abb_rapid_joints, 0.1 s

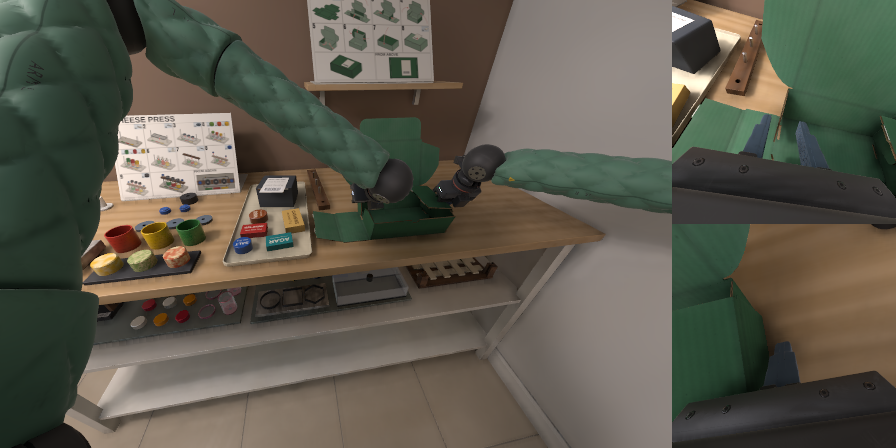R joints 104 50 -103 109 -101 62 -136, 830 -187 868, 44 19 -88, 35 -94 -3, 0. L joints 129 21 -126 123 61 -80 125, 737 52 931, 76 28 -59, 35 -94 0, 36. Torso joints 461. Base. Camera 146 16 1238, 81 17 -57, 20 -98 0
T_ROB_R: MoveAbsJ [104.0,49.6,-102.7,109.5,-100.8,62.1,-136.2], vmax, fine, tool0;
T_ROB_R: g_MoveTo 0.0;
T_ROB_L: MoveAbsJ [129.4,21.5,-126.3,123.2,60.9,-79.9,124.6], vmax, fine, tool0;
T_ROB_L: g_MoveTo 36.2;
Set_torso [460.5];
Set_base [0.0,0.0,0.0];

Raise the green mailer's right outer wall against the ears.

T_ROB_R: MoveAbsJ [103.6,49.6,-103.6,110.3,-104.7,61.4,-134.8], vmax, fine, tool0;
T_ROB_R: g_MoveTo 0.3;
T_ROB_L: MoveAbsJ [129.4,21.5,-126.3,123.0,60.9,-79.9,124.3], vmax, fine, tool0;
Set_torso [459.7];
Set_base [0.1,-0.1,0.0];
